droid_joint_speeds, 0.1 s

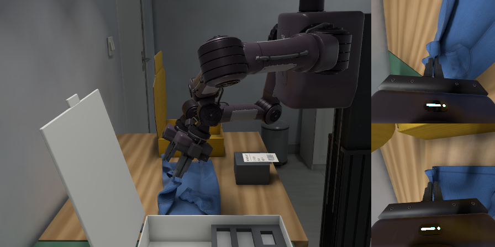R joints 6 15 -34 106 16 -78 106, 518 -109 44, 49 -4 -87, -87 -8 -49, 4. L joints 92 33 -114 117 -74 -38 101, 458 145 95, 46 14 -87, -84 -24 -48, 3. Torso joints 739. Base. Camera 378 1123 554, 5 -95 -29, -100 -4 -3

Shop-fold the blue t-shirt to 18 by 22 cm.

[-0.15, 0.17, -0.12, 0.02, 0.09, 0.42, 0.08, 0.97, -0.06, -0.60, -0.41, -0.09, -0.25, -0.23, 1.13, 0.98, 0.038, 0.000, 0.000, 0.00]
